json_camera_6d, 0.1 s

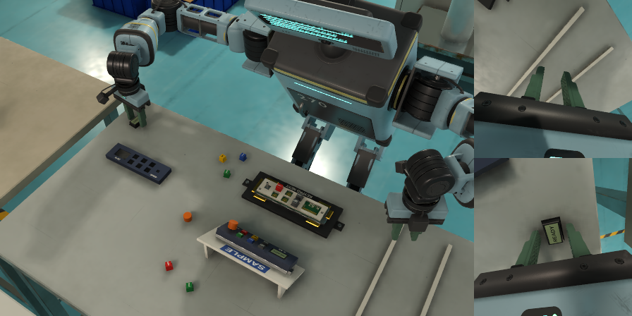R -309 -120 1491, 3 66 75, -78 -46 43, 44. L 368 167 1060, 3 66 75, 100 2 -6, 30. Base. Camera 1042, -3 -66 -75
{"right": {"position": [-0.309, -0.120, 1.491], "rotation": [-0.628, 0.595, -0.501, -0.778, -0.456, 0.433], "gripper": 0.044}, "left": {"position": [0.368, 0.167, 1.060], "rotation": [0.057, -0.751, 0.658, 0.998, 0.020, -0.063], "gripper": 0.030}, "base": [0.000, 0.000, 0.000]}

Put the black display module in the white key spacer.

{"right": {"position": [-0.310, -0.121, 1.491], "rotation": [-0.628, 0.596, -0.500, -0.777, -0.456, 0.434], "gripper": 0.020}, "left": {"position": [0.368, 0.167, 1.060], "rotation": [0.057, -0.751, 0.658, 0.998, 0.020, -0.064], "gripper": 0.030}, "base": [0.000, 0.000, 0.000]}
